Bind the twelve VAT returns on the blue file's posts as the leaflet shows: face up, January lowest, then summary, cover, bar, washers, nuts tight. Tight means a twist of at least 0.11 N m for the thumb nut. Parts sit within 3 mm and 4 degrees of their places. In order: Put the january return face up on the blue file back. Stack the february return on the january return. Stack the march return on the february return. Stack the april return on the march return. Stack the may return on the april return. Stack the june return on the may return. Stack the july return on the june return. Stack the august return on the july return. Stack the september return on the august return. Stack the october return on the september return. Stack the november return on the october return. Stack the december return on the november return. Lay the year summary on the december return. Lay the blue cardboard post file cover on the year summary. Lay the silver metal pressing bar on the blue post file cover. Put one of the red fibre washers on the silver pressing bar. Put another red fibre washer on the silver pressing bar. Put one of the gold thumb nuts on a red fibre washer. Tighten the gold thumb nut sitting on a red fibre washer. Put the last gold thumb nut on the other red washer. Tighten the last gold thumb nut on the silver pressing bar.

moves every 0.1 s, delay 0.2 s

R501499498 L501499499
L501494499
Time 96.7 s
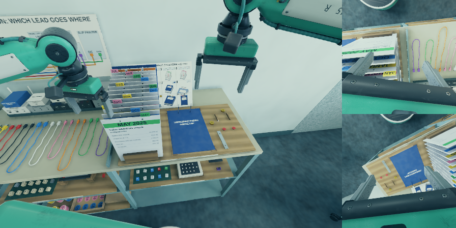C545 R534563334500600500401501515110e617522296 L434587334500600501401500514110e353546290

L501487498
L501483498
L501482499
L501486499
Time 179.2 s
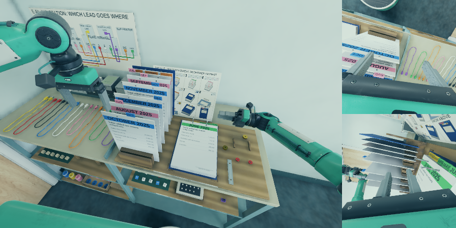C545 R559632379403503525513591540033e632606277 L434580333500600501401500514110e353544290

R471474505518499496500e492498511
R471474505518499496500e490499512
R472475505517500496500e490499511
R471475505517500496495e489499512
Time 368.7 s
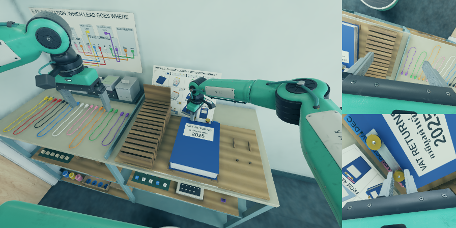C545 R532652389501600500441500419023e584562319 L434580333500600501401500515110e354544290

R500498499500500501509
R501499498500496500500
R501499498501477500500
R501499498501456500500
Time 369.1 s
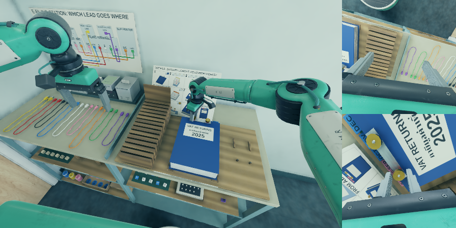C545 R532652389500600500442500419032e584562319 L434580333500600501401500514110e354544290

R501500498500446499500
R501500498500445499500
R500499499500445500500
R501498499500445500500
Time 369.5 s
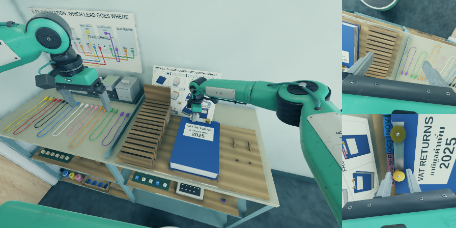C545 R532652389500600500503500400032e585563319 L434580333500600501401500514110e354544290

R501499499501445500500
R501499498501445500500e498502501
R501500498500445499500
R501499499500445500500
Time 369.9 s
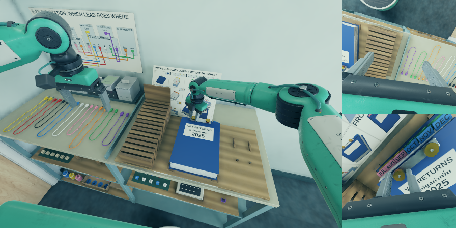C545 R532652389500600500576500435032e586565319 L434580333500600501401500515110e354544290

R500499499500445500500
R501499499501445500500
R501499498501445500500
R501499498500445500500
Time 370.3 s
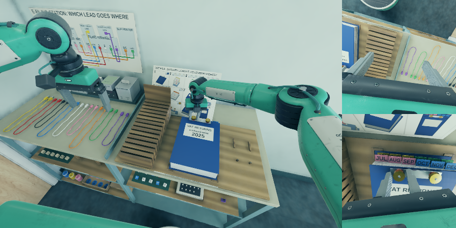C545 R532652389500600500599500513032e586566319 L434580333500600501401500515110e354544290

R501499499500445500500
R501499499500445500500
R501499499501445500500
R501499499501445500500
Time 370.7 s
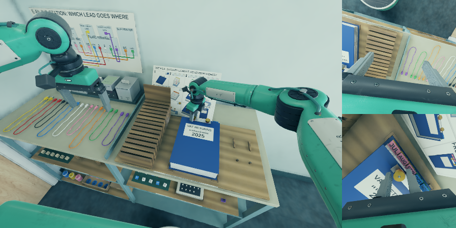C545 R532652389500600500557500582032e586568319 L434580333500600501401500515110e354544290

R501499498500445500500
R501499498500445499500
R501499499500445500500
R500499499500445500500
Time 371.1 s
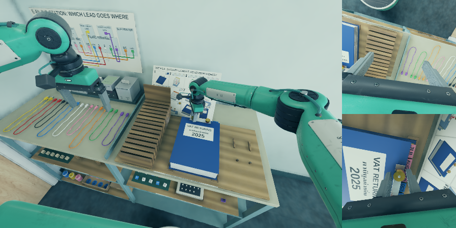C545 R532652389500600500477500597032e587569318 L434580333500600501401500514110e354544290

R501499499501445500500e497499501
R501498499501445500500
R501498499500445500500
R500499498500449499500
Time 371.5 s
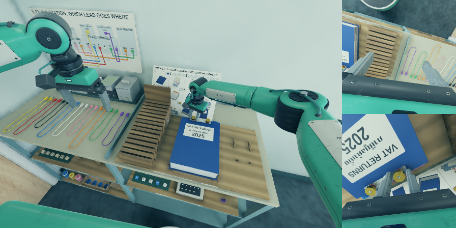C545 R532652389500600500412500548032e587570318 L434580333500600501401500515110e354544290

R500499499500468499500
R501499499500489500500
hold
R501499498500500500468
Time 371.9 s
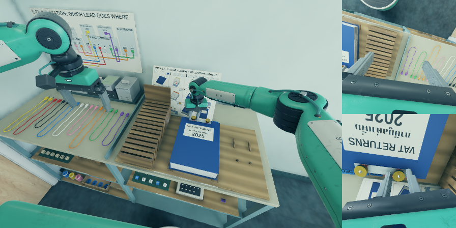C545 R532652389500600500400500491032e587570318 L434580333500600501401500515110e354544290

hold
hold
hold
R501499499500504500500
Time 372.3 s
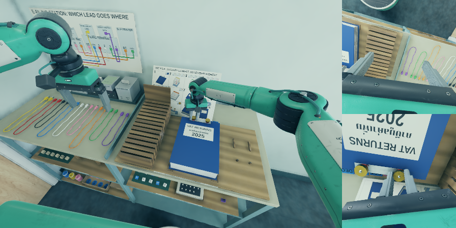C545 R532652389500600500400500490024e587570318 L434580333500600501401500514110e354544290

R501499499500523500500
R501499499500544500500
R501499499500553501500
R501499499500555501500
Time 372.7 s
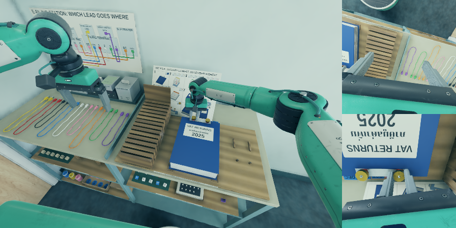C545 R532652389500600500401500515023e587570318 L434580333500600501401500515110e354544290

R501499499500555500500
R501499499500555500500
R501499499500555500500
R501499499500556500500e496497501
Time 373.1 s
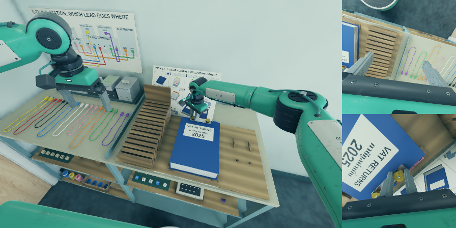C545 R532652389500600500444501583023e587570318 L434580333500600501401500514110e354544290

R501499499500555501500
R501499499500555500500
R501499498500555500500
R501499498500555500500
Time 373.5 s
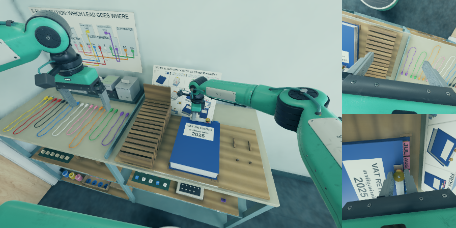C545 R532651389500600500524500597023e586568319 L434580333500600501401500515110e354544290

R501499498500555500500
R501499498500556500500
R501498498500555501500
R501498498500555500500e495495501
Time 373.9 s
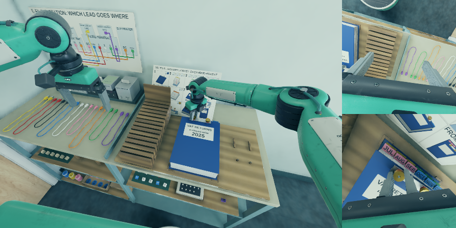C545 R532652389500600500588500547023e586567318 L434580333500600501401500515110e354544290

R501498498500555500500
R500498498500555501500
R500498498500555501500
R500498498500555501500
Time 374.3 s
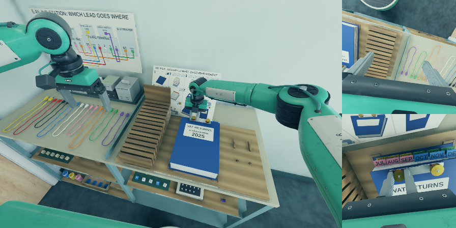C545 R532652389500600500594500466023e586566319 L434580333500600501401500515110e354544290

R500498498500555501500
R500498498500555501500
R500498498500555501500
R500498499500555501500
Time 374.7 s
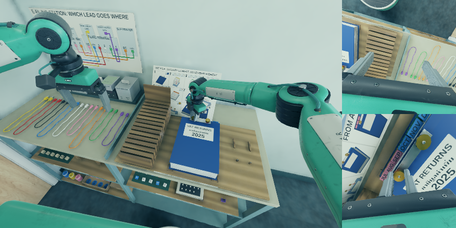C545 R532652388500600500538500408023e585564319 L434580333500600501401500515110e354544290

R500498499500555501500
R500498499500551501500e495496501
R500498499500532501500
hold
